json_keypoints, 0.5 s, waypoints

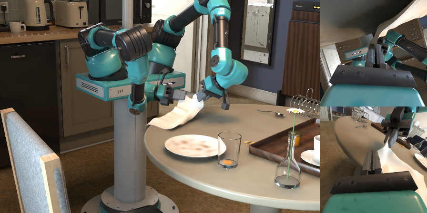R 433 -27 57, 85 53 1, 44 -70 56, 2. L 538 -22 75, -72 -22 -66, -10 -91 41, 2. Camera 1823 -1256 554, -75 60 -28, 62 79 2
{"right": {"points": [331.3, -90.8, 56.3, 428.1, -19.2, 50.8, 437.8, -34.8, 63.2]}, "left": {"points": [624.2, 5.0, 154.9, 537.2, -31.6, 80.0, 539.4, -11.4, 70.9]}}

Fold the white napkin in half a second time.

{"right": {"points": [342.1, -123.7, 87.6, 445.7, -62.2, 89.7, 454.8, -81.0, 89.3]}, "left": {"points": [638.1, -33.1, 183.3, 554.2, -70.0, 105.2, 547.8, -51.0, 105.7]}}
